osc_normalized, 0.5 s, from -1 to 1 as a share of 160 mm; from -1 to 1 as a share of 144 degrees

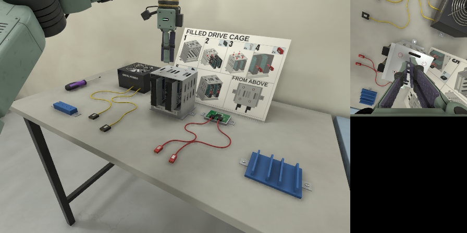R 823 -38 196, -1 0 -100, 97 25 -1, 4. Base. Camera 202 -330 368, 80 32 -51, 40 -92 4

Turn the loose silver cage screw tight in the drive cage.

[0.186, -0.272, -0.106, 0.001, 0.002, 0.146, 0.98, 0.000, 0.000, 0.000]
